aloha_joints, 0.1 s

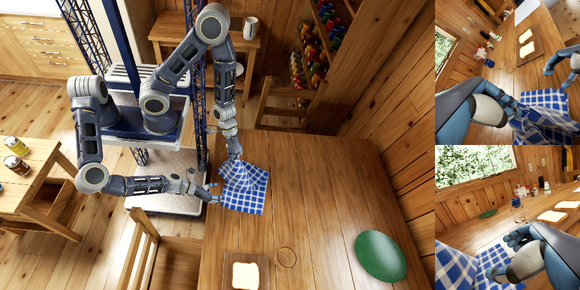R joints -12 106 55 95 -40 -33 17, 415 424 141, -53 76 -39, 82 58 2, 50, tips 13 8 104, 18 70 106, 4 71 106, -10 71 102. L joints 104 34 19 144 -46 -27 -8, 312 468 276, 0 0 -100, -82 -57 0, 0, tips 16 -32 104, 18 -44 106, 4 -42 106, -10 -39 103. Torso joints 698. Camera 866 434 1116, -59 -3 -81, -9 100 2
[1.809, 0.600, 0.334, 2.508, -0.797, -0.463, -0.148, 0.00, 0.016, -0.032, 0.104, 0.018, -0.044, 0.106, 0.004, -0.042, 0.106, -0.010, -0.039, 0.103, -0.212, 1.848, 0.964, 1.660, -0.697, -0.575, 0.292, 0.62, 0.013, 0.008, 0.104, 0.018, 0.070, 0.106, 0.004, 0.071, 0.106, -0.010, 0.071, 0.102, 0.698]

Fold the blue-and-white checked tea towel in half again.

[1.778, 0.649, 0.297, 2.502, -0.754, -0.502, -0.206, 0.00, 0.019, -0.071, 0.078, 0.014, -0.015, 0.089, 0.004, -0.028, 0.097, -0.010, -0.039, 0.102, -0.212, 1.890, 0.966, 1.620, -0.740, -0.559, 0.304, 0.62, 0.013, 0.008, 0.104, 0.018, 0.071, 0.106, 0.004, 0.071, 0.106, -0.010, 0.070, 0.102, 0.714]
